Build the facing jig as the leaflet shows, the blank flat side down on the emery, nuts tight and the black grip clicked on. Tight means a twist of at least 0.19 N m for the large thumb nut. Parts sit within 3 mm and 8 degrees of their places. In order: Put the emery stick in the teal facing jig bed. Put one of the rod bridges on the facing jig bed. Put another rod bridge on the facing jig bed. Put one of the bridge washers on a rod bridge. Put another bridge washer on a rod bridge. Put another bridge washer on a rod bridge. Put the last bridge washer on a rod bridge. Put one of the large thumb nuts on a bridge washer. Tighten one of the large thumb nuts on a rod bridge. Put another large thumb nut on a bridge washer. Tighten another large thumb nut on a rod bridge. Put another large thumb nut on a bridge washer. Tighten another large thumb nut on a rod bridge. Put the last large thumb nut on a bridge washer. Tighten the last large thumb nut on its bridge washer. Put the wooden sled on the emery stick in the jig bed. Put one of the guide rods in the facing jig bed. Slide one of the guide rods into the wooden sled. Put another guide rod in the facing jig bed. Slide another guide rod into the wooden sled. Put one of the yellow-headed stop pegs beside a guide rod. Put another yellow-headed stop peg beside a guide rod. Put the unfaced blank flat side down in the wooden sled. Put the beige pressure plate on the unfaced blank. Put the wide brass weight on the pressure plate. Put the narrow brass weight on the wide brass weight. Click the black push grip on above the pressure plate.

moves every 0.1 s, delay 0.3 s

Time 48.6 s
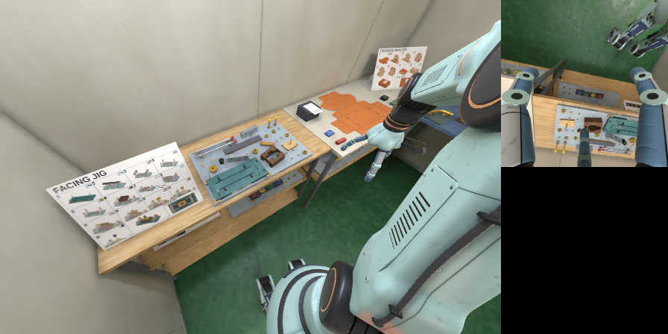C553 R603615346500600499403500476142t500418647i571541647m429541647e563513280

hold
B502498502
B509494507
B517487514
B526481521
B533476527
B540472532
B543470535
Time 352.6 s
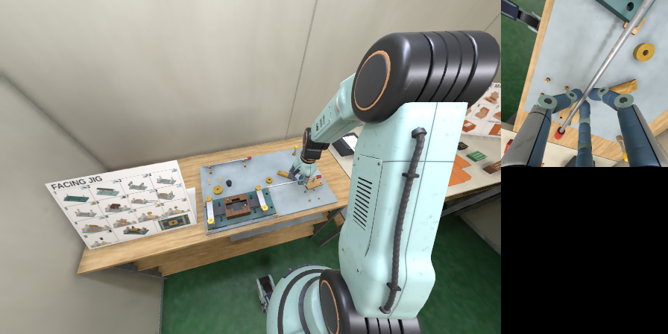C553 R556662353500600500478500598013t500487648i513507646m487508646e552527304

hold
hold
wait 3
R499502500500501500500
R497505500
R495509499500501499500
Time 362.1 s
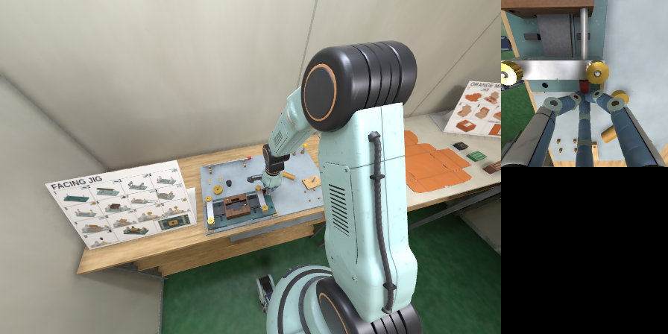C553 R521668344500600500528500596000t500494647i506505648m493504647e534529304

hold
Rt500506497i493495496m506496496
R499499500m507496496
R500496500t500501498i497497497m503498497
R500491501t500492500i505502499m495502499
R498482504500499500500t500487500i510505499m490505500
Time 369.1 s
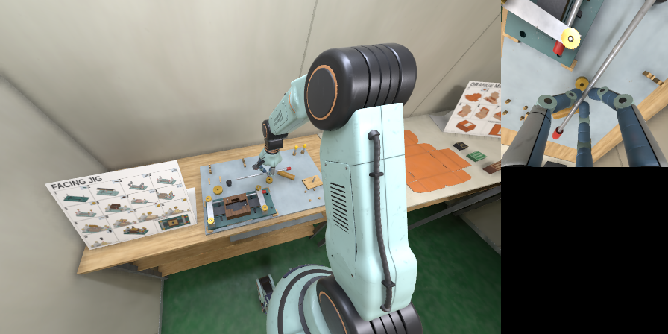C553 R526656360500600501475499597014t500487648i514507647m486507647e538528304

R543502471
R543507472
R539512474
R534516477
R524515484500500499500
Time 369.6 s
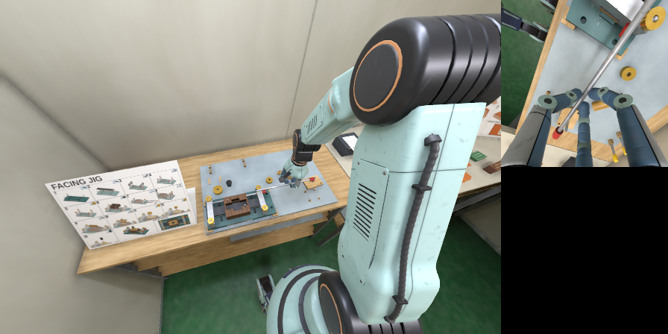C553 R549656344500600501476499597014t500487648i514507647m486507647e549521296

R514511491
R506505496
R502502499
hold
hold
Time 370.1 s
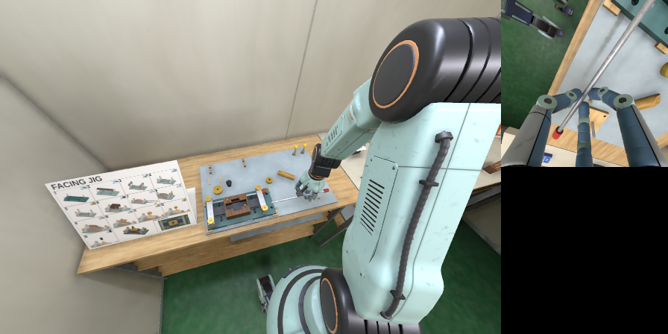C553 R561663337500600501476499597014t500487648i514507647m486507647e554522298

hold
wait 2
R499502499
R497504499
R495507499499499501500
R494510499
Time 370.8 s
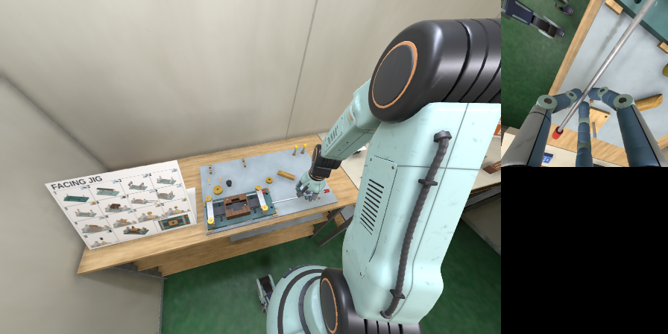C553 R560664336500600500476500597014t500487648i514507647m486507647e554523299

R495508499
R497505499
R499502500500499501500
R499501500
hold
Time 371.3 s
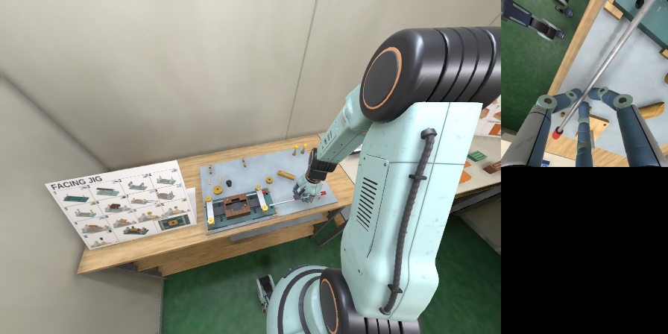C553 R558667336500600500475500597014t500487648i514507647m486507647e553525302

hold
hold
hold
hold
hold
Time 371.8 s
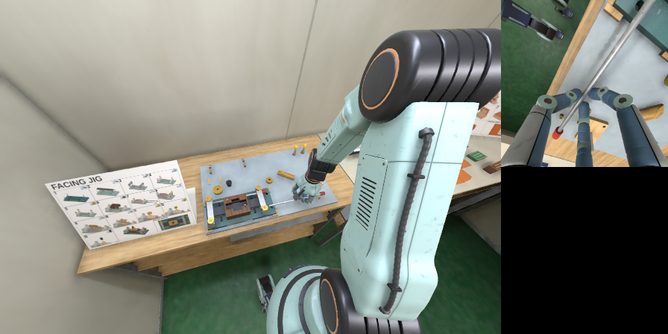C553 R558668336499600500474500597014t500487648i514507647m486507647e553525302

R498500500
R496500500
R495500499
R494499498
R493499498
R494500499
R495500499
R496500499
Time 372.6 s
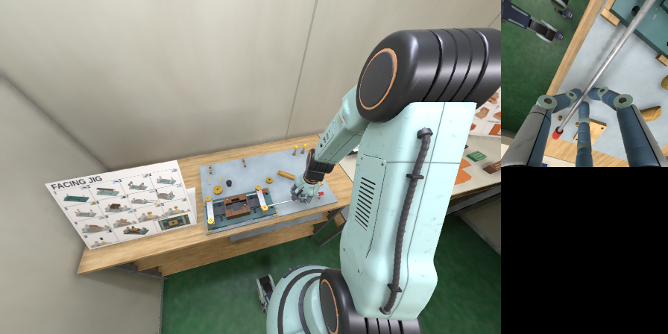C553 R555668335499600500474500597014t500487648i514507647m486507647e552525302

hold
hold
hold
R496500499
R492500498
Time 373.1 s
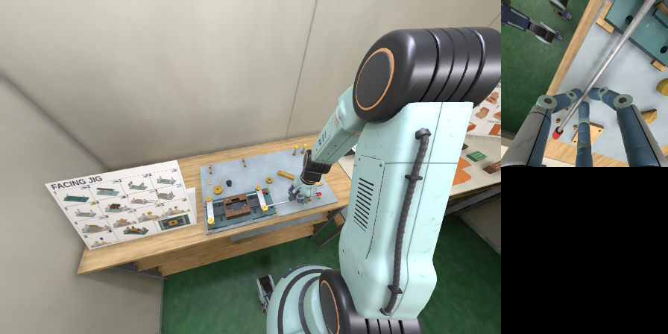C553 R553668335499600500474500597014t500487648i514507647m486507647e551525302

R486499497
R480499495
R477500494
R476500494
R479500495
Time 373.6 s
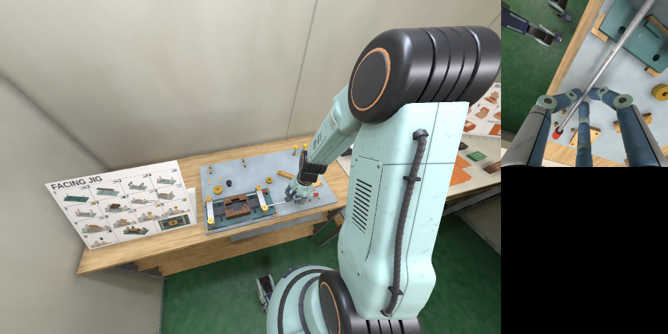C553 R547668334499600500474500597014t500487648i514507647m486507647e548524301

R482500496
R484499496
R486499497
R486500497
R486500497
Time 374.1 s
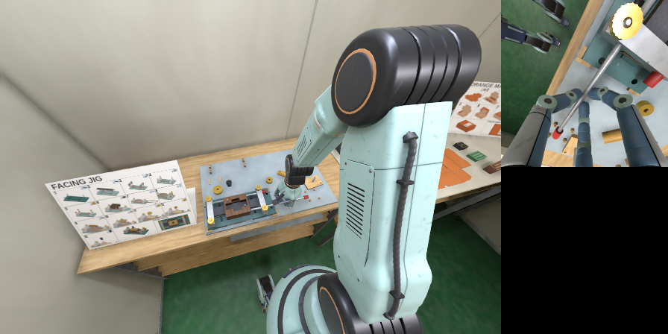C553 R536668331499600500474500597014t500487648i514507647m487507647e542524300

R489500497
R493499498
R497499499
hold
hold
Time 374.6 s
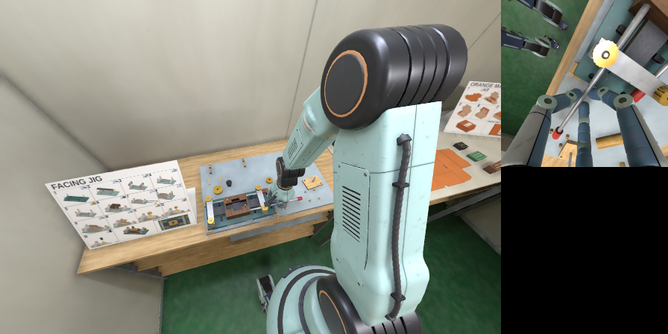C553 R530668329499600500474500597014t500487648i514507647m487507647e539524299

Ri500500499m500501500
Rt500501500i500500499
R500498501t500499500i501500500m499500500
R500495500t500497500i502501501m498500500
R500492500t500495500i504502501m496501500
R500490500t500492499i504502500m496502500
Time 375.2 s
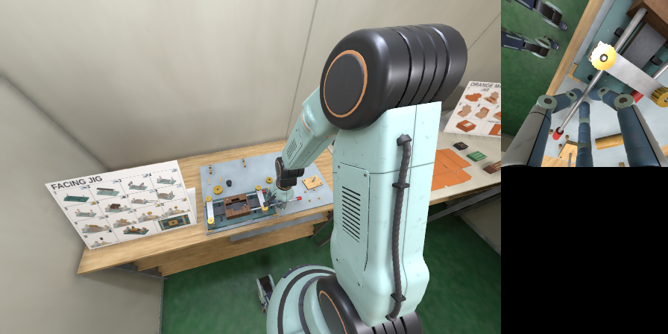C553 R530668329499600499474500597015t500486648i514508647m486508647e539524299

R500491500t500495499
R500493500i501501500m499501500
Rt500500499
hold
hold
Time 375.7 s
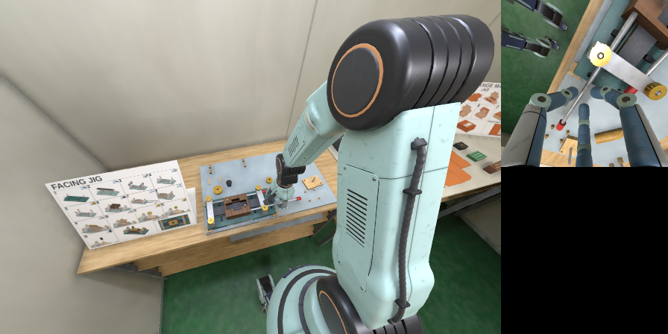C553 R530663329499600500474500597025t500479647i518510647m482509647e539521295

R503500501500502500500t500505500i494497499m506497499
R506499501500506500500
R511499502500510500500t500505500
R516499503500514499500t500505500i495497500m504498500
R519499503500517499500t500505500m504498500
R519499504500518500500t500505500i496497500
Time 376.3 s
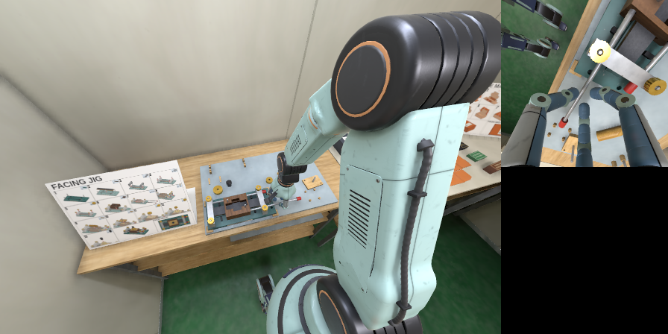C553 R532663330499600500480500598016t500484647i513508647m487507646e541521295

R520499504500518500500t500505500i495497500m504498500
R521499504500517499500t500505500i495497500m504498500
R525499505500515499500t500505500i495497500m504498500
R530499506500512500500t500505500m504498500
R536500508500508500500t500505497i494496496m505497497
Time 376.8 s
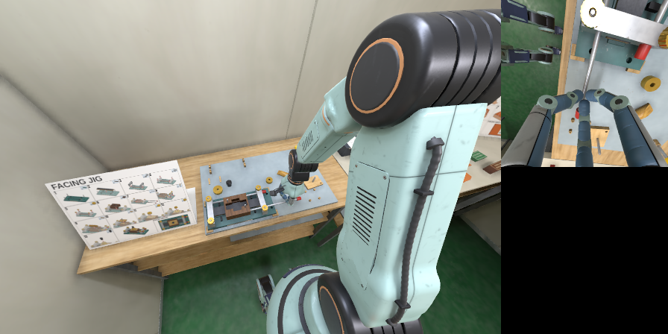C553 R544662332500600500515500599002t500491647i507504647m492504647e546521295

R539503509t500506497i493496496m507496497
R529509507500501499500i493495496
R517514504m506496497
R504515501
R495511499i493496496
